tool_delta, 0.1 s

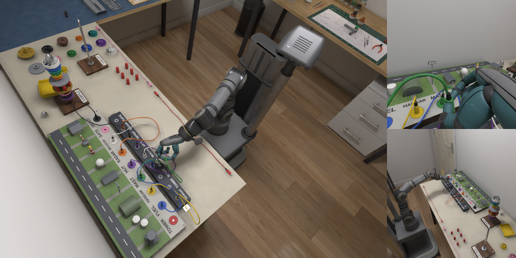R 2 852 393, -15 75 -65, -99 -9 13, 2, tips 15 29 90, 16 49 92, 5 38 53. Base. Camera 987, 11 84 53, 99 -13 0

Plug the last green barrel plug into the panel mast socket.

R493502544499518510498t501506497i501494497m500500500
